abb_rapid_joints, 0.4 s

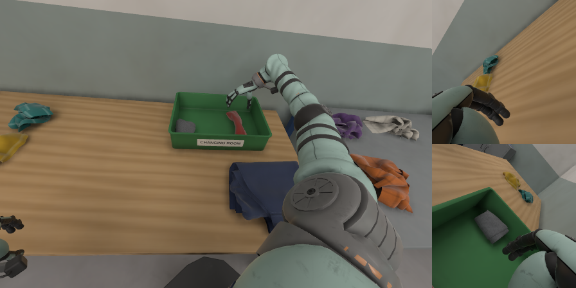R joints 45 74 -12 45 140 -107 -42, 504 -573 154, 4 5 -100, 63 77 6, 77, tips 13 -5 104, 18 84 105, 4 84 105. L joints 30 41 -25 134 55 -111 82, 462 173 108, 17 -1 -98, -98 9 -17, 44, tips 13 -11 104, 18 -68 105, 3 -68 106. Torso joints 224. Base. Head -42 40. Camera 133 -58 548, 47 -51 -72, -66 -74 10
T_ROB_R: MoveAbsJ [44.5,74.3,-12.2,44.5,140.4,-106.9,-42.2], vmax, fine, tool0;
T_ROB_R: g_MoveTo 76.9;
T_ROB_R: Set_thumb [12.5,-5.3,104.2];
T_ROB_R: Set_index [17.5,84.1,105.1];
T_ROB_R: Set_middle [3.9,84.3,105.0];
T_ROB_L: MoveAbsJ [30.4,40.9,-25.2,133.9,54.6,-111.4,82.5], vmax, fine, tool0;
T_ROB_L: g_MoveTo 44.1;
T_ROB_L: Set_thumb [12.9,-10.9,104.4];
T_ROB_L: Set_index [17.9,-67.7,105.1];
T_ROB_L: Set_middle [3.5,-67.6,105.5];
Set_torso [224.1];
Set_base [0.0,0.0,0.0];
Set_head [-41.9,40.0];

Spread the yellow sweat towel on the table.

T_ROB_R: MoveAbsJ [40.7,77.4,-10.1,55.3,143.0,-103.9,-35.5], vmax, fine, tool0;
T_ROB_R: g_MoveTo 77.2;
T_ROB_R: Set_index [17.6,84.5,105.2];
T_ROB_R: Set_middle [3.9,84.6,105.0];
T_ROB_L: Set_thumb [13.0,-11.0,104.4];
T_ROB_L: Set_middle [3.6,-67.3,105.7];
Set_base [0.0,-0.1,0.0];
